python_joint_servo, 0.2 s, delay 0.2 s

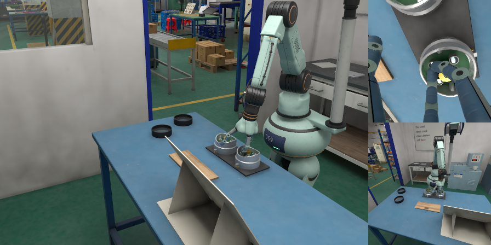R joints -20 22 129 -28 23 -86, 374 97 80, 11 -13 -99, -65 75 -16, 55, tips 0 -85 146, 5 9 148, -6 9 148. Torso joints 312. Base. Camera 1200 1089 749, -44 -81 -39, -88 48 0
arm.servo_j([-0.348, 0.387, 2.247, -0.480, 0.410, -1.498])
arm.gripper.move(0.055)
arm.move_thumb(0.000, -0.085, 0.146)
arm.move_index(0.005, 0.009, 0.148)
arm.move_middle(-0.006, 0.009, 0.148)
torso.move(0.312)
base.move(0.000, 0.000, 0.000)

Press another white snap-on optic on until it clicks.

arm.servo_j([-0.353, 0.374, 2.219, -0.367, 0.554, -0.972])
arm.gripper.move(0.048)
arm.move_index(0.005, 0.003, 0.145)
arm.move_middle(-0.005, 0.003, 0.145)
